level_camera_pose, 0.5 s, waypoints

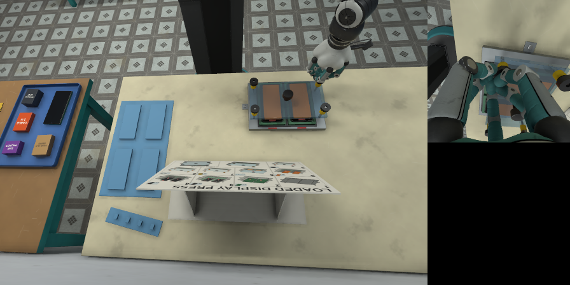R 299 656 508, -1 100 1, -73 0 -68, 15, tips 0 -17 145, 0 2 135, -10 12 137, -14 -2 140, -10 -13 143. Base. Camera 739, -9 92 39, 100 10 0
R575664377499600501427500432015t500500500i500500500m500500500r500500500l500500500 B500500500

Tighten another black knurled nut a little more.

R575664376500600500427500432004t500502499i499501498m499499498r501498497l502498498 B500500499
